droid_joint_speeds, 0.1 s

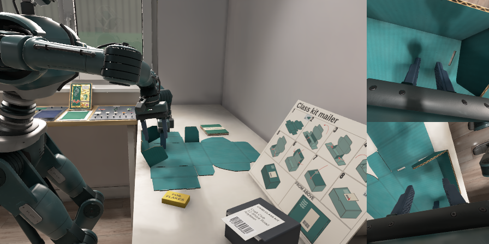R joints 86 26 -103 106 73 -77 5, 429 -67 108, 15 -2 -99, -97 21 -16, 60. L joints 75 22 -103 83 77 -70 64, 468 80 15, 0 0 -100, 2 100 0, 31. Torso joints 386. Base. Camera 369 -996 441, 16 94 -29, 99 -16 2

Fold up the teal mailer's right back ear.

[-0.13, 0.06, 0.21, -0.74, 0.21, -0.01, 0.52, 0.46, 0.00, 0.00, 0.00, 0.01, 0.00, 0.00, 0.00, 0.72, 0.001, 0.000, 0.000, 0.00]
